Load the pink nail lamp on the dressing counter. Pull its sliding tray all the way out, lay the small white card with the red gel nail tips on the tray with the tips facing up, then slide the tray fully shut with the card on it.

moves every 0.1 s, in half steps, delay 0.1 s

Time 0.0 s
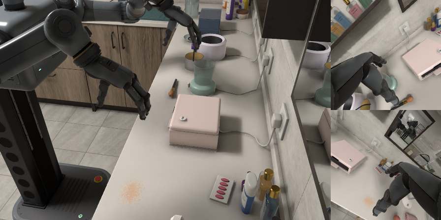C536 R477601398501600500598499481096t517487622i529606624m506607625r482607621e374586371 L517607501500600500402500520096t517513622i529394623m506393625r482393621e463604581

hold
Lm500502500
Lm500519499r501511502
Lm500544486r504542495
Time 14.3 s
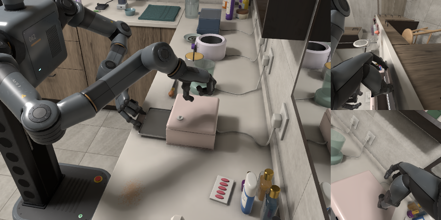C536 R533631450520598505597479513033t517512617i527581618m506543574r487541566e427614395 L479663465577561482512513598027t515484624i526425625m506455563r486457556e449629586

R512500399501534510500e491482485
R510504401501534510500e495484488
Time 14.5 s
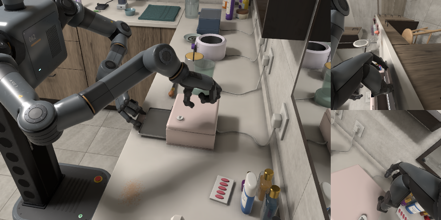C536 R535631436516599503599484498039t517509616i527584618m506544575r487540567e425611393 L479663465577561482512513598027t516484624i526425625m506455563r486457556e449629586

R510510401501534510500e497488492
R511520403501534510500e500492496 Lt505467491i497531489
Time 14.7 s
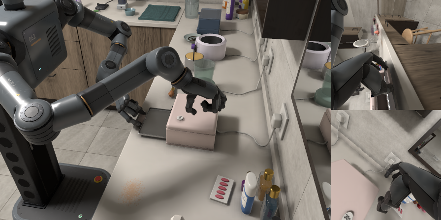C536 R536631425512599501598488485039t517508616i527584618m506544575r487540567e425610392 L479663465577561482512513598027t516484624i526425625m506455563r486457556e449629586

R511532407501532508500
R509542411499530508500
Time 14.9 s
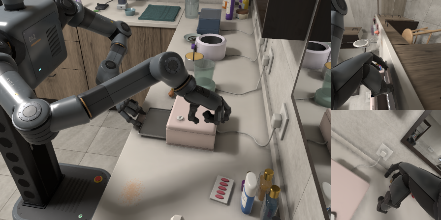C536 R537634415509600501596492473039t517508616i527584618m506544575r487540567e425610392 L479663465577561482512513598027t516484624i526425625m506455563r486457556e449629586

R510554417499528508500
R510560423501526508500
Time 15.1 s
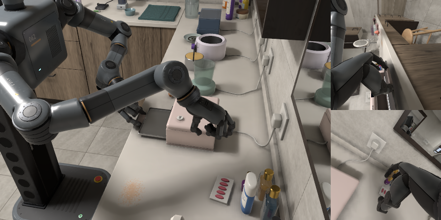C536 R537637407506600500593494465039t517508616i527584618m506544575r487540567e425610392 L479663465577561482512513598027t515484624i526425625m506455563r486457556e449629586

R507560435500522506500
R504550448498518504500
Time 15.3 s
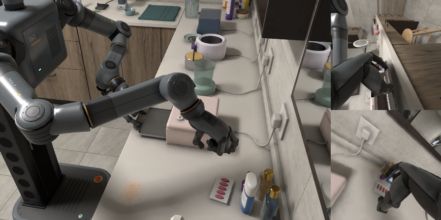C536 R538646397502600501589498454039t517508616i527584618m506544575r487540567e426612394 L479663465577561482512513598027t515484624i526425625m506455563r486457556e449629586

R503538464498514504500
R502526476500508502500
